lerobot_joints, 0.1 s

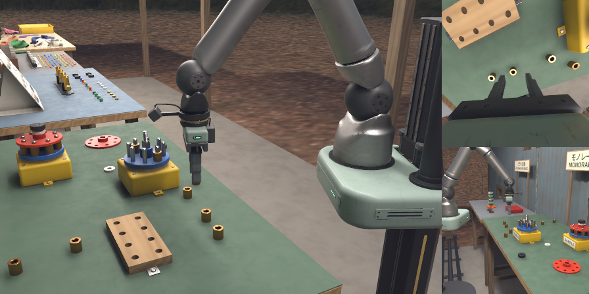R joints -11 24 5 118 -3 38 10, 469 110 125, 0 0 -100, 13 -99 0, 44. Torso joints 524. Base. Camera 434 1013 527, -3 -94 -35, -100 3 0
{"j1.pos": -10.5, "j2.pos": 24.0, "j3.pos": 4.7, "j4.pos": 117.5, "j5.pos": -3.5, "j6.pos": 38.4, "j7.pos": 9.9, "grip.pos": 40, "t1.pos": 523.9, "forward.pos": 0.0, "left.pos": 0.0, "turn_left.pos": 0.0}

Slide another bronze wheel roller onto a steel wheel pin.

{"j1.pos": -17.9, "j2.pos": 24.9, "j3.pos": 3.4, "j4.pos": 120.5, "j5.pos": -2.3, "j6.pos": 34.2, "j7.pos": 22.8, "grip.pos": 40, "t1.pos": 523.9, "forward.pos": 0.0, "left.pos": 0.0, "turn_left.pos": 0.0}
